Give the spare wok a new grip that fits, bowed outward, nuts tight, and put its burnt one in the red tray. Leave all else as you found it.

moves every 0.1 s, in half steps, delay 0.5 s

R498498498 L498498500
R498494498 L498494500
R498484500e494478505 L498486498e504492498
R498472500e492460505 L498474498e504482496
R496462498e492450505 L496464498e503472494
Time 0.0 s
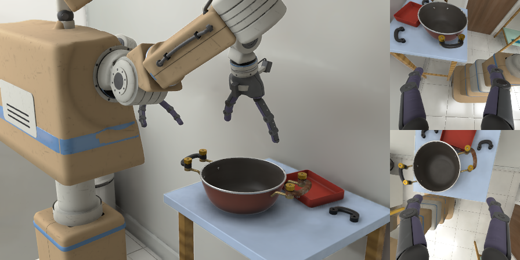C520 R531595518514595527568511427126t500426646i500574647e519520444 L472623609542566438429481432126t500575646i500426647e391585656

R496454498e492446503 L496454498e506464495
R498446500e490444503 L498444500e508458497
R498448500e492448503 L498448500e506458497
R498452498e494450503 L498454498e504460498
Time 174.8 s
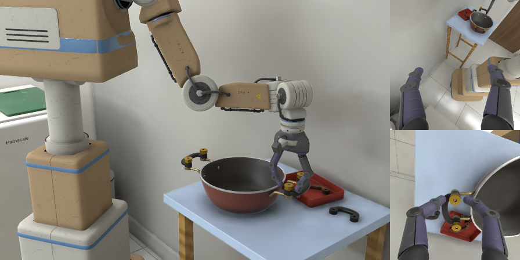C520 R558638528500600500415500553042t500470646i500529646e500584547 L410584678567566467472481406126t500575646i500426647e319552676

R490454503488474481500
R490454501488474483500
R490456501486474483500
R492460503487478485500
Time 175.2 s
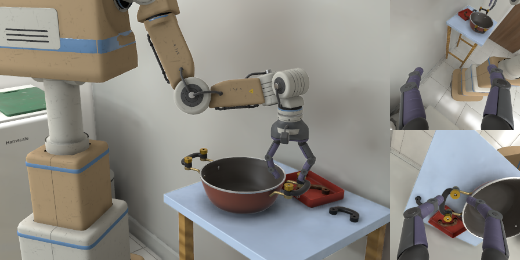C520 R557629528507600496406508532045t500469646i500531647e493584541 L410584678567566467472481406126t500575646i500426647e319552676

R492468501491484489500
R494478501493488493500
R498488498
R500496498500498498500
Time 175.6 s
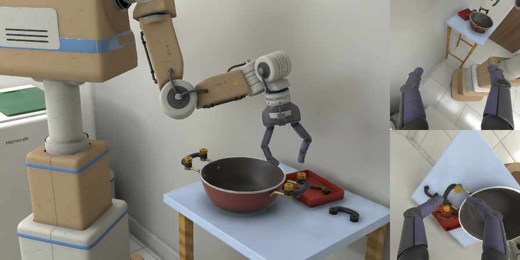C520 R556619529522597490403523511045t500469646i500531647e485585537 L410584678567566467472481406126t500575646i500426647e320552676

R500498498
hold
hold
hold
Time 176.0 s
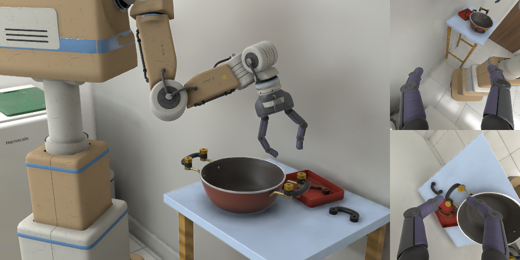C520 R555613529531594486405531498045t500469646i500531647e481584534 L410584678567566467472481406126t500575646i500426647e320552676

hold
hold
hold
hold
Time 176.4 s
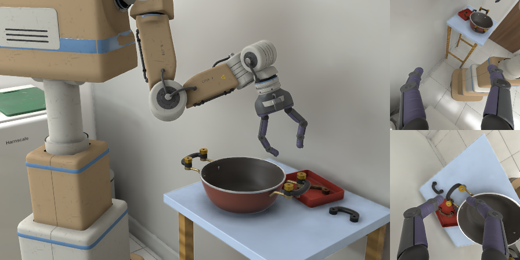C520 R555613529531594486405531497045t500469646i500531647e481585535 L410584678567566467472481406126t500575646i500426647e320552676

hold
hold
hold
hold
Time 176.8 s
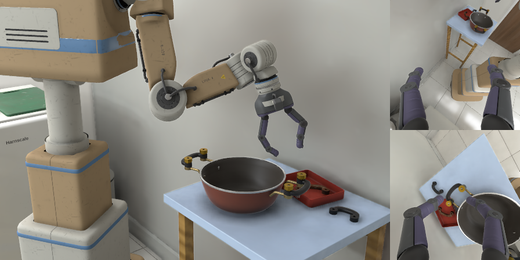C520 R555613529531594486405531497045t500469646i500531647e481585535 L410584678567566467472481406126t500575646i500426647e320552676

hold
hold
hold
hold
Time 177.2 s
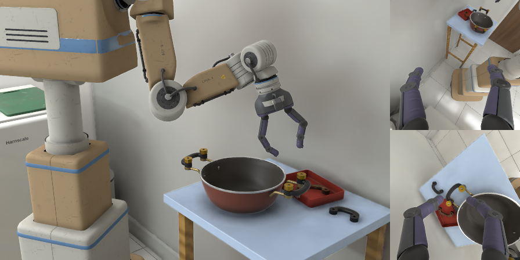C520 R555613529531594486405531497045t500469646i500531647e481585535 L410584678567566467472481406126t500575646i500426647e320552676

done
